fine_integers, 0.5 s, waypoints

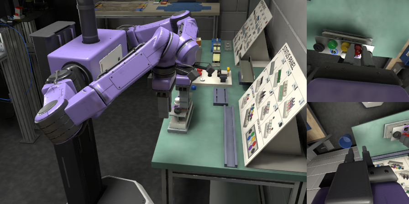R 422 -259 182, 0 0 -100, -6 100 0, 28. L 433 -55 99, 0 0 -100, 7 -100 0, 23. Camera 662 -1039 672, -29 82 -49, 95 31 -4
42153,-25947,18206,975,-31392,-26,2789,43327,-5493,9889,-31366,-1069,-28,2289

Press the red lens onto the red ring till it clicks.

42137,-25928,18214,975,-31392,-22,2789,43341,-5497,9347,-31367,-1067,-30,1191
